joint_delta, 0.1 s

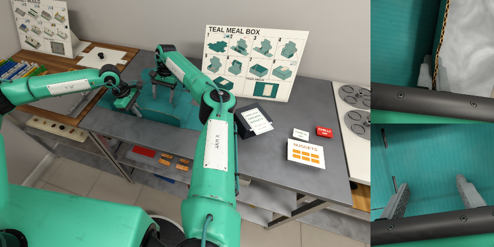R joints 83 4 -86 44 -79 98 -130, 695 -3 888, -34 12 -93, 16 98 7, 74. L joints 83 35 -90 98 -84 70 -38, 584 76 890, -5 -34 -94, -99 15 -1, 3. Torso joints 591. Base. Camera 103 -235 1521, 58 13 -80, 17 -99 -3

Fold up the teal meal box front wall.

R505614528663516435610460 L495499498497500498497497 T502 B500500500
